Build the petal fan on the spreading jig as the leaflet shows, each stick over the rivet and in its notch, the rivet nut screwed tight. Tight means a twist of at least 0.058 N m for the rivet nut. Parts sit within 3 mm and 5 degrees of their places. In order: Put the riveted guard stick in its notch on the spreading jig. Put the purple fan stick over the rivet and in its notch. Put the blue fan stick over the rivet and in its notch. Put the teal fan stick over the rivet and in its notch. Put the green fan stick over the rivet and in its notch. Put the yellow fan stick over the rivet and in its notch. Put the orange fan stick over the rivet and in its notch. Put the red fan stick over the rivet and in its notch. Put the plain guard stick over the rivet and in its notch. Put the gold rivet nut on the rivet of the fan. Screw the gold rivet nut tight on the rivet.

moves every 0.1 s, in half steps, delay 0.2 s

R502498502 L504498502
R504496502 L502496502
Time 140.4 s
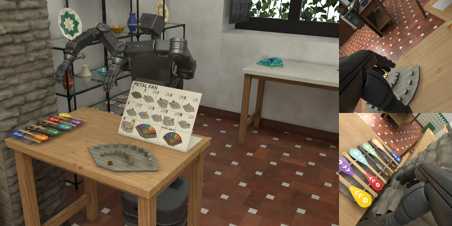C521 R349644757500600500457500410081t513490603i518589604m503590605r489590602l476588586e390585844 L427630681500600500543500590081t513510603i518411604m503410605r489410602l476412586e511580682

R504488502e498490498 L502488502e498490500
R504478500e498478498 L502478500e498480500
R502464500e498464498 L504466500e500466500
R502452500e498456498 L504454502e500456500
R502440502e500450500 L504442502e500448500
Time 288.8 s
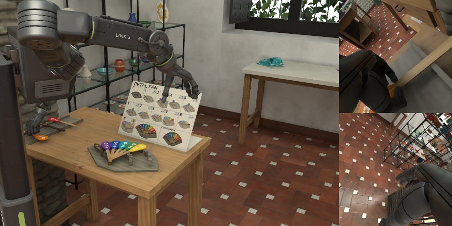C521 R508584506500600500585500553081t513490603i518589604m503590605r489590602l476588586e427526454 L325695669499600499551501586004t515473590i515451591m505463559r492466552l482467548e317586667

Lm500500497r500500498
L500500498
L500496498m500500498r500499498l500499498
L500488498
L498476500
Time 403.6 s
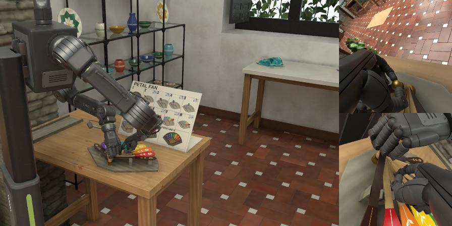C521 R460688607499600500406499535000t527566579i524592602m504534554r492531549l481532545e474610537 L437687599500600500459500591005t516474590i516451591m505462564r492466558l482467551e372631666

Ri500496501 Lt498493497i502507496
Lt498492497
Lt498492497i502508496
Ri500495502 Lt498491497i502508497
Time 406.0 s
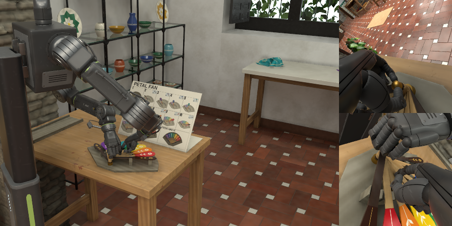C521 R460688607499600500406499535000t527566579i524592602m504534554r492531549l481532545e474610537 L437687599500600500459500591004t513474591i516451591m505462564r492466558l482467551e372631666

Ri500495502 Lt499491497
hold
Lt498500499i502500500
Lt497502499i503497500
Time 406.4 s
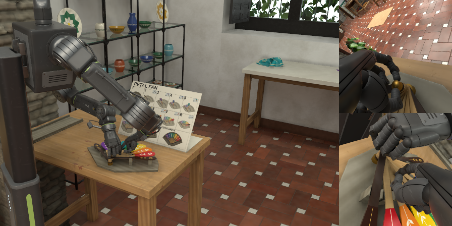C521 R460688607499600500406499535000t527566579i524593601m504534554r492531549l481532545e474610537 L437687599500600500459500591002t509472591i521453591m505462564r492466558l482467551e372631666

Lt497503499i503496500
Lt501503500i500495500
Ri499495502 Lt505503500i495495500
Lt509503500i492496500
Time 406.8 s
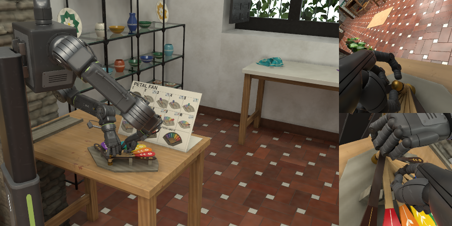C521 R460688607499600500406499535000t527566579i524592602m504534554r492531549l481532545e474610537 L437687599500600500459500591004t505474590i524451591m505462564r492466558l482467551e372631666

Lt509502500i492498500
Ri499496502 L498500500t506499500i496502500
Lt502495499i499507499
Lt500491498i501510497
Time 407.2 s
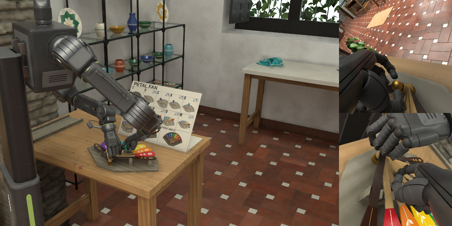C521 R460688607499600500406499535000t527566579i524592602m504534554r492531549l481532545e474610537 L437687599500600500459500591010t514477590i517446591m505462564r492466558l482467551e372631666

Lt498492498i501509497
hold
Ri500497501 Lt498493497
Lt498492497i502507497
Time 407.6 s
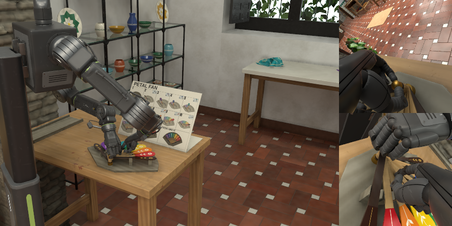C521 R460688607499600500406499535000t527566579i524592602m504534554r492531549l481532545e474610537 L437687599500600500459500591005t515474590i515451591m505462564r492466558l482467551e372631666

hold
Lt498492497i502508497
Lt499491497i502508497
Lt499491497
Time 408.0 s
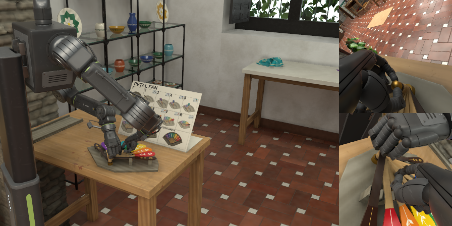C521 R460688607499600500406499535000t527566579i524592602m504534554r492531549l481532545e474610537 L437687599500600500459500591004t512474591i517451591m505462564r492466558l482467551e372632666

hold
Lt498499500i502500500
Lt497501500i503498500
Lt496502499i504496500
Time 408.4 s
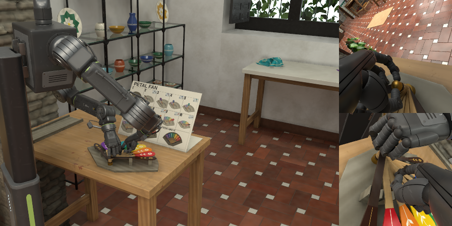C521 R460688607499600500406499535000t527566579i524592602m504534554r492531549l481532545e474610537 L437687599500600500459500591002t509472591i521453592m505462564r492466558l482467551e372631666

Ri500497500 Lt499502499i502496500
Lt503503500i497496500
Lt508503500i493497500
Ri499495501 Lt509502500i491498500
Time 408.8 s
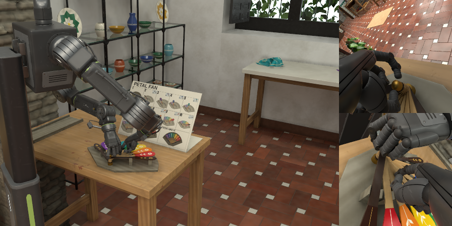C521 R460688607499600500406499535000t527566579i524592602m504534554r492531549l481532545e474610537 L437687599500600500459500591005t505474590i524449592m505462564r492466558l482467551e372631666

Lt507500499i495500499
Lt503497499i498504499
Ri499495502 Lt501493498i501508498
Lt500491498i501510498
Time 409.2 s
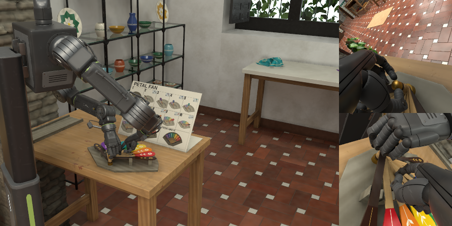C521 R460688607499600500406499535000t527566579i524592601m504534554r492531549l481532545e474610537 L437687599500600500459500591009t515476590i515446591m505462564r492466558l482467551e372631666

Lt498493498i501508497
hold
Ri500495502 Lt498492497
Lt498492497i502507497
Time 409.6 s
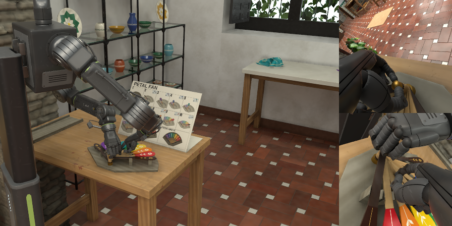C521 R460688607499600500406499535000t527566579i524592601m504534554r492531549l481532545e474610537 L437687599500600500459500591005t515474590i515451591m505462564r492466558l482467551e372631666

Ri500495503 Lt498492497i503508497
Lt498491497
Ri500496502
Ri500497501 Lt500491497
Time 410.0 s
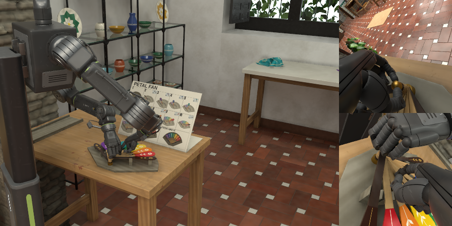C521 R460688607499600500406499535000t527566579i524592602m504534554r492531549l481532545e474610538 L437687599500600500459500591004t512474591i517451592m505462564r492466558l482467551e372631666

Ri499496501
Lt497500500i503500500
Ri499497501 Lt496502500i505497500
hold
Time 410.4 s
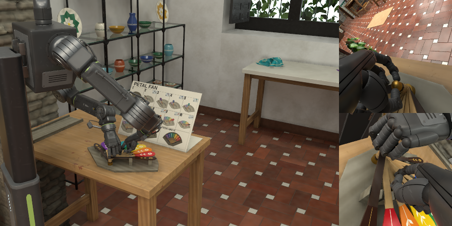C521 R460688607499600500406499535000t527566579i524592602m504534554r492531549l481532545e474610538 L437687599500600500459500591002t509472591i520452592m505462564r492466558l482467551e372631666

Lt501503499i500496500
Lt506503500i495496500
Lt509503500i491497500
Ri500497501 Lt508501500
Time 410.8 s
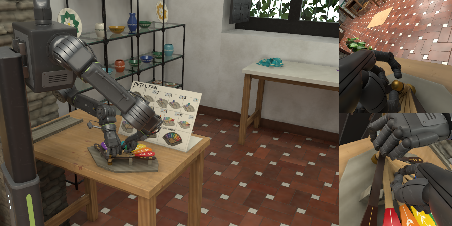C521 R460688607499600500406499535000t527566579i524592602m504534554r492531549l481532545e474610537 L437687599500600500459500591006t506474590i524449592m505462564r492466558l482467551e372631666

Lt505498499i496503499
Lt502494498i500507498
Lt500491497i501510497
Lt499492498i502508497
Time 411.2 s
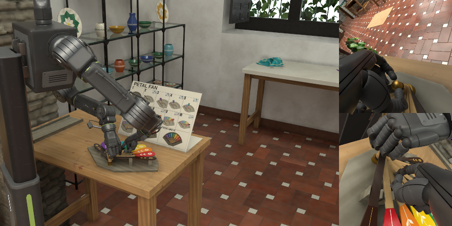C521 R460688607499600500406499535000t527566579i524592602m504534554r492531549l481532545e474610537 L437687599500600500459500591009t515476590i515447591m505462564r492466558l482467551e372631666

Lt498493498i501507497
hold
Lt498492497i501507497
Li502508497
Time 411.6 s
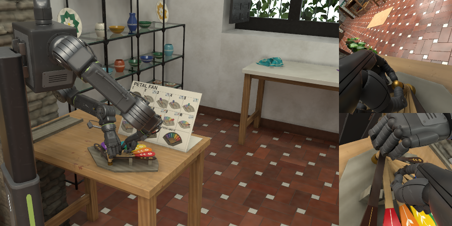C521 R460688607499600500406499535000t527566579i524592602m504534554r492531549l481532545e474610537 L437687599500600500459500591005t515474590i516451591m505462564r492466558l482467551e372631666

Lt498492497i503508497
Lt499491497
Lt499491497
Lt500491497i500508497
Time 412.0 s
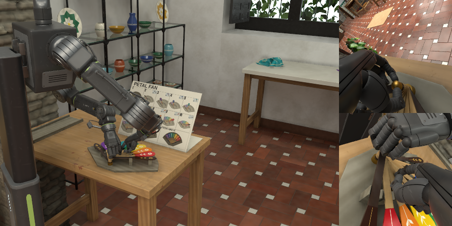C521 R460688607499600500406499535000t527566579i524592602m504534554r492531549l481532545e474610537 L437687599500600500459500591004t512473591i517451592m505462564r492466558l482467551e372631666

Lt498499500i503501500
Lt497502500i504498500
Ri499497501 Lt497502500i504496500
Lt499502499i501496500
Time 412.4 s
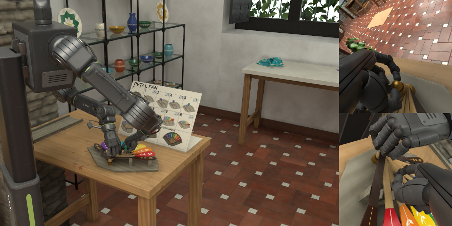C521 R460688607499600500406499535000t527566579i524592602m504534554r492531549l481532545e474610537 L437687599500600500459500591002t508472591i521453592m505462564r492466558l482467551e372631666

Lt504503499i496496500
Lt508503500i492496500
Lt509502500i492497500
Lt506500500i495501500
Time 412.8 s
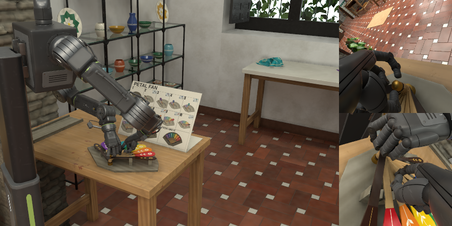C521 R460688607499600500406499535000t527566579i524593602m504534554r492531549l481532545e474610537 L437687599500600500459500591007t507475590i523448592m505462564r492466558l482467551e372631666

Lt503496499i499506499
Lt501492498i501510497
Lt500491498i501509497
Lt499493498i501507497
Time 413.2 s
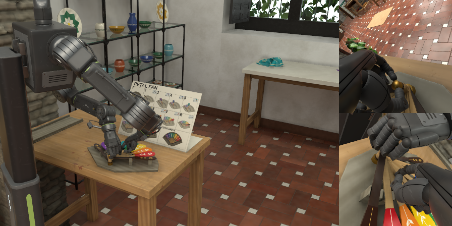C521 R460688607499600500406499535000t527566579i524592602m504534554r492531549l481532545e474610537 L437687599500600500459500591008t516476590i515448591m505462564r492466558l482467551e372631666

Lt498493497
Ri500496501 Lt498492497
Lt498492497
Lt498492497i502508497
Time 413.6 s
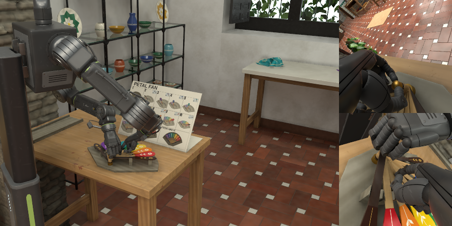C521 R460688607499600500406499535000t527566579i524592602m504534554r492531549l481532545e474610537 L437687599500600500459500591005t515474591i516451591m505462564r492466558l482467551e372631666

Lt498491497
Lt498491497i502508497
hold
hold
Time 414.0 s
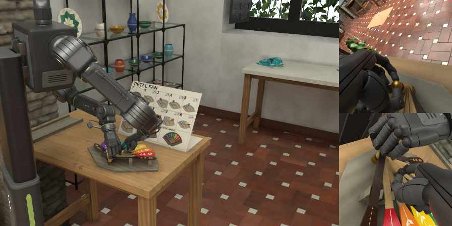C521 R460688607499600500406499535000t527566579i524592602m504534554r492531549l481532545e474610538 L437687599500600500459500591004t511473591i518452592m505462564r492466558l482467551e372631666

Lt498501500i503499500
Lt496503500i504496500
Lt498503499i503496500
Lt502503499i499495500
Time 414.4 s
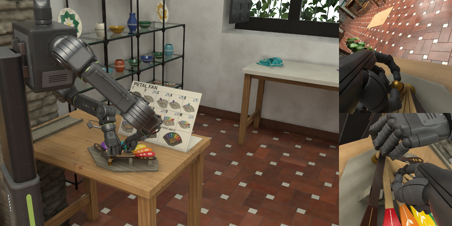C521 R460688607499600500406499535000t527566579i524592602m504534554r492531549l481532545e474610538 L437687599500600500459500591002t508472591i522453591m505462564r492466558l482467551e372631666

Ri499496502 Lt507502500i494496500
Lt509502500i491497500
Lt507501500i493500500
Lt504498499i497504499
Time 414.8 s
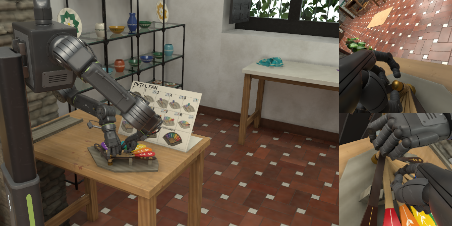C521 R460688607499600500406499535000t527566579i524592602m504534554r492531549l481532545e474610537 L437687599500600500459500591008t509476590i522447592m505462564r492466558l482467551e372631666

Lt501494499i500508498
Lt500491498i501510497
Lt499492498
hold
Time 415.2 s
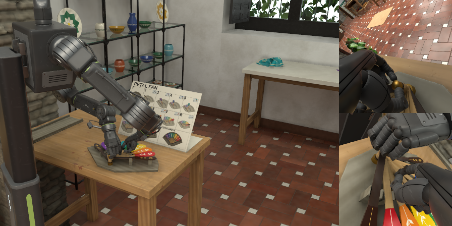C521 R460688607499600500406499535000t527566579i524592602m504534554r492531549l481532545e474610537 L437687599500600500459500591006t516475590i515450591m505462564r492466558l482467551e372631666

Lt498493497i502507497
Lt498492497
Ri500496501 Lt498492497
Lt498491497i502508497
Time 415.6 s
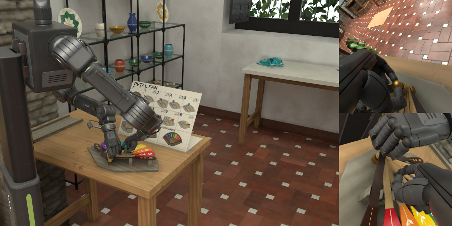C521 R460688607499600500406499535000t527566579i524592602m504534554r492531549l481532545e474610537 L437687599500600500459500591004t514474590i516451591m505462564r492466558l482467551e372631666

hold
Lt499491497
Li499508496
Lt498500500i503500500
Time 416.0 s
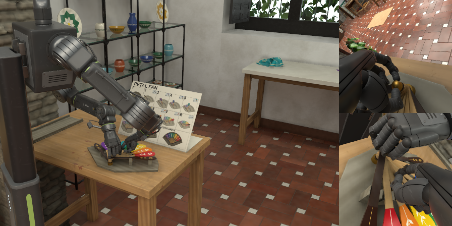C521 R460688607499600500406499535000t527566579i524592602m504534554r492531549l481532545e474610538 L437687599500600500459500591003t509473591i520452592m505462564r492466558l482467551e372631666

Lt497502500i504497500
hold
Lt500502500i500496500
Lt505503500i496496500
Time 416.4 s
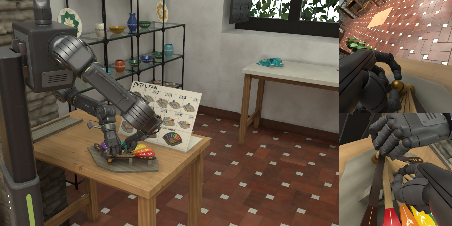C521 R460688607499600500406499535000t527566579i524592602m504534554r492531549l481532545e474610538 L437687599500600500459500591004t506473591i523451592m505462564r492466558l482467551e372631666

Lt508503500i492496500
Lt509502500i492498500
Lt505499499i495502499
Ri499497501 Lt502495498i499506498
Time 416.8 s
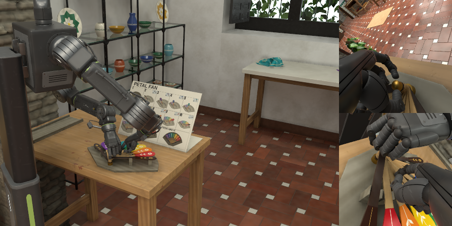C521 R460688607499600500406499535000t527566579i524592602m504534554r492531549l481532545e474610537 L437687599500600500459500591009t512476591i518446592m505462564r492466558l482467551e372631666

Lt500492497i501510497
Lt499492498i502509497
hold
Ri499496502 Lt498493497
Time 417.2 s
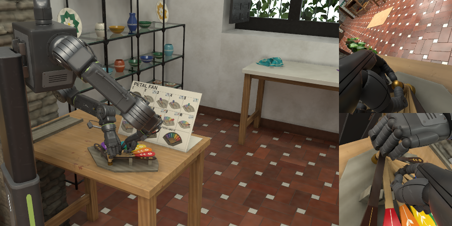C521 R460688607499600500406499535000t527566579i524592602m504534554r492531549l481532545e474610537 L437687599500600500459500591005t515474590i515451591m505462564r492466558l482467551e372631666

Lt498492497
Li501507497
Lt499492497i502508497
Ri500497501 Lt499491497
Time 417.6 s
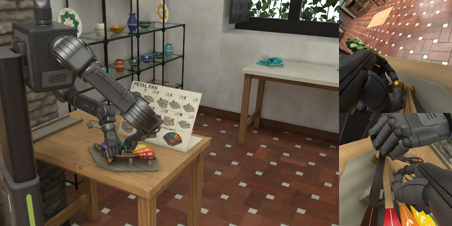C521 R460688607499600500406499535000t527566579i524592602m504534554r492531549l481532545e474610537 L437687599500600500459500591004t512474590i516451591m505462564r492466558l482467551e372631666

hold
Lt500491497
Lt498499500i502501500
Lt497501500i504498500
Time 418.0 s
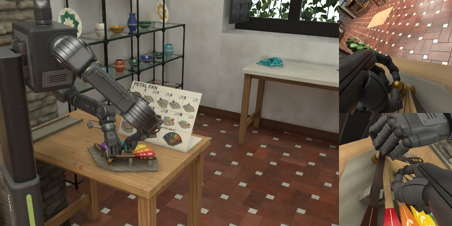C521 R460688607499600500406499535000t527566579i524592602m504534554r492531549l481532545e474610537 L437687599500600500459500591002t509473590i520452591m505462564r492466558l482467551e372631666

Lt497502500i505497500
Lt499502500i502496500
Lt503503500i497496500
Lt508503500i493496500
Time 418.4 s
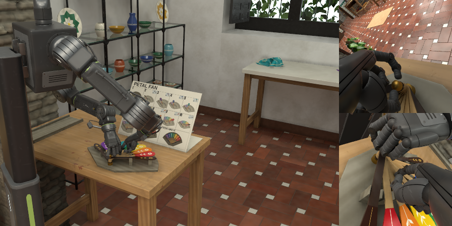C521 R460688607499600500406499535000t527566579i524592602m504534554r492531549l481532545e474610537 L437687599500600500459500591005t505474590i524450591m505462564r492466558l482467551e372631666

Lt509502500i491497500
Li494500500
Ri499497501 Lt503497499i497505499
Lt501493498i500509498
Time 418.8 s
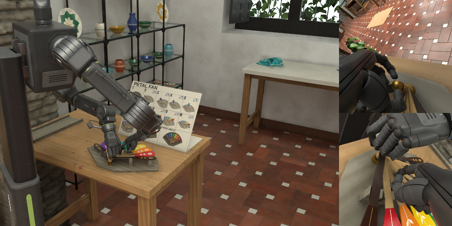C521 R460688607499600500406499535000t527566579i524592602m504534554r492531549l481532545e474610537 L437687599500600500459500591010t514477590i516446591m505462564r492466558l482467551e372631666

Lt501491497i502510497
Lt499492497
hold
Lt498493497
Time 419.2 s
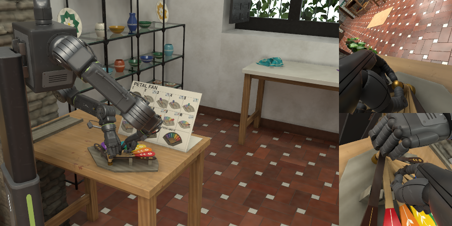C521 R460688607499600500406499535000t527566579i524592602m504534554r492531549l481532545e474610537 L437687599500600500459500591005t515474590i516451591m505462564r492466558l482467551e372631666

Lt498492497i502507496
Ri500496500 Lt498492497i502508496
Lt498491497
Lt499491497
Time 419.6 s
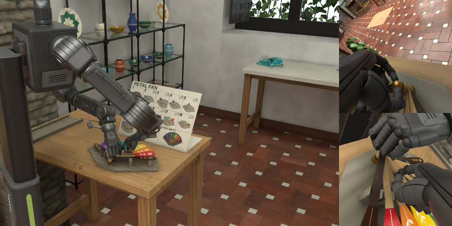C521 R460688607499600500406499535000t527566579i524592602m504534554r492531549l481532545e474610537 L437687599500600500459500591004t513474590i518451591m505462564r492466558l482467551e372631666

Lt500491497i500508497
Ri499495502
Lt498500500i503500500
Lt497502500i504497500
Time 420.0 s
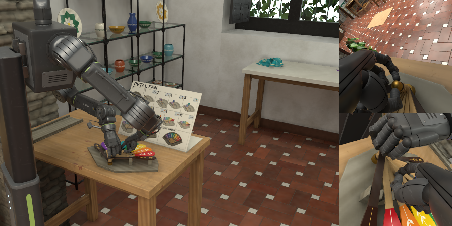C521 R460688607499600500406499535000t527566579i524592601m504534554r492531549l481532545e474610538 L437687599500600500459500591002t508472590i521452591m505462564r492466558l482467551e372631666

Lt497503500i503496500
Lt501503500i499495500
Lt506503500i495496500
Ri499495502 Lt509502500i491497500
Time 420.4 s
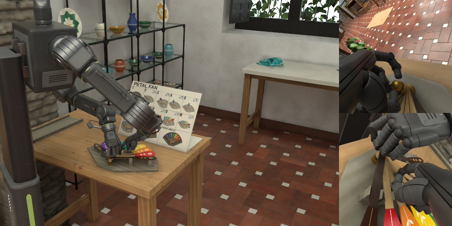C521 R460688607499600500406499535000t527566579i524592601m504534554r492531549l481532545e474610537 L437687599500600500459500591005t505474590i524450591m505462564r492466558l482467551e372631666

L498500500t508501500i493499500
Lt505498499i496502499
Ri499495503 Lt502495498i500507498
Lt500491497i501510497
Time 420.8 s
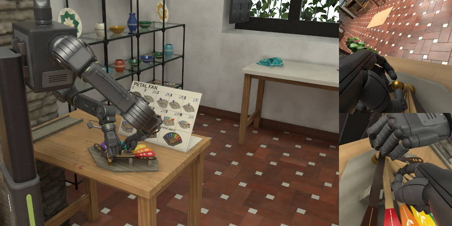C521 R460688607499600500406499535000t527566579i524592601m504534554r492531549l481532545e474610537 L437687599500600500459500591009t515476590i515446591m505462564r492466558l482467551e372631666

Ri500496502 Lt498492498i501509498
Ri500497501
Li502507497
Lt498492497
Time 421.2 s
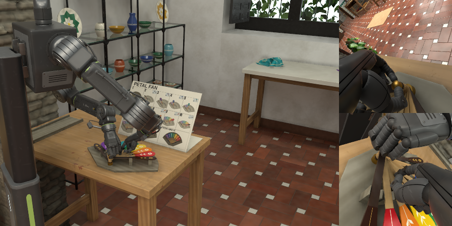C521 R460687607499600500406499535000t527566579i524592603m504534554r492531549l481532545e474610537 L437687599500600500459500591005t515474590i515451591m505462564r492466558l482467551e372631665

Li502508496
Ri500498501 Lt498492497i502508496
Lt498491497
Ri500497501
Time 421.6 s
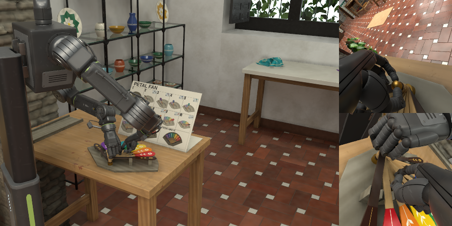C521 R460688607499600500406499535000t527566579i524592602m504534554r492531549l481532545e474610538 L437687599500600500459500591004t512473591i517451592m505462564r492466558l482467551e372631666

R498504498 Lt500491497i499508497
Lt502493497i500506497
Lt499497499i501502499
Ri500498500 Lt497501499i503498499
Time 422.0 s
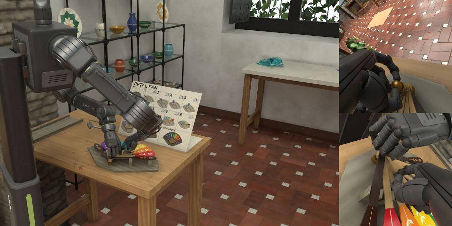C521 R460688607499600500406499535000t527566579i524592602m504534554r492531549l481532545e474610537 L437687599500600500459500591002t508472591i521453592m505462564r492466558l482467551e372632666

Lt496503499i503496500
Lt500503500i501495501
Ri500497501 Lt504503500i496495500
Lt508503500i493496500
